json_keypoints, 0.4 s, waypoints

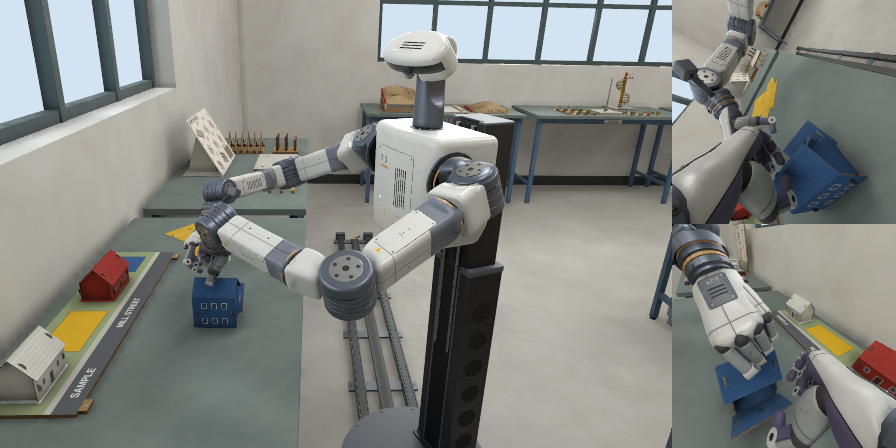R 544 -169 96, -18 47 -87, 94 35 0, 27, tips 16 18 107, 16 77 108, 6 43 74, -10 40 66, -21 39 60. L 555 -92 109, 30 -17 -94, 42 91 -3, 6, tips 17 -31 106, 18 -62 108, 7 -43 74, -10 -40 66, -22 -39 59. Base. Camera 721 1020 673, -37 -86 -36, -92 39 2
{"right": {"points": [565.7, -224.9, 199.5, 522.4, -177.2, 95.6, 566.5, -160.6, 95.5], "thumb": [16.2, 17.8, 106.7], "index": [16.1, 76.6, 107.8], "middle": [6.4, 43.3, 74.1], "ring": [-9.8, 40.2, 66.0], "little": [-21.4, 39.2, 59.7]}, "left": {"points": [519.7, -72.0, 221.8, 560.9, -80.4, 108.6, 549.9, -104.3, 109.4], "thumb": [17.1, -31.1, 106.4], "index": [17.9, -61.8, 107.6], "middle": [6.6, -43.2, 74.0], "ring": [-9.6, -39.8, 65.7], "little": [-21.6, -39.3, 59.2]}, "base": [0.0, 0.0, 0.000]}

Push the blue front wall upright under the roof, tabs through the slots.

{"right": {"points": [581.6, -212.2, 193.2, 538.6, -164.6, 89.0, 582.9, -147.9, 89.1], "thumb": [16.4, 17.6, 106.5], "index": [16.1, 76.7, 107.9], "middle": [6.4, 43.3, 74.5], "ring": [-9.9, 40.3, 66.3], "little": [-21.4, 39.3, 60.1]}, "left": {"points": [517.4, -73.4, 222.1, 558.7, -81.9, 109.0, 548.0, -105.1, 109.8], "thumb": [17.6, -32.0, 104.9], "index": [18.4, -58.4, 106.1], "middle": [6.6, -43.2, 73.2], "ring": [-9.6, -40.3, 64.7], "little": [-21.4, -39.3, 59.2]}, "base": [0.1, 0.2, 0.000]}
